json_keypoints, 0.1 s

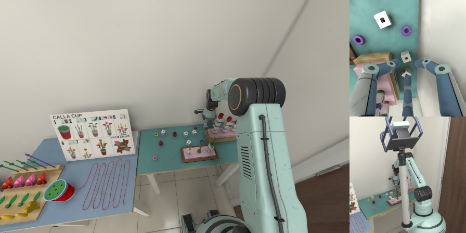R 587 -111 884, 11 -8 -99, 82 -56 13, 39, tips 0 -28 146, 23 14 146, -24 14 147. Base. Camera 53 199 1523, 69 -9 -72, -13 -99 0
{"arm": {"points": [573.7, -101.9, 1002.8, 562.4, -94.6, 880.0, 610.7, -127.9, 887.8], "thumb": [0.0, -28.0, 146.4], "index": [23.5, 14.0, 146.5], "middle": [-23.7, 13.8, 146.8]}, "base": [0.0, 0.0, 0.000]}

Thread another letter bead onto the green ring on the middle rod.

{"arm": {"points": [573.1, -100.6, 973.7, 562.6, -93.8, 850.8, 610.8, -126.9, 859.0], "thumb": [0.0, -27.4, 146.5], "index": [23.4, 14.0, 146.5], "middle": [-23.6, 13.8, 146.9]}, "base": [-0.2, -0.2, 0.000]}
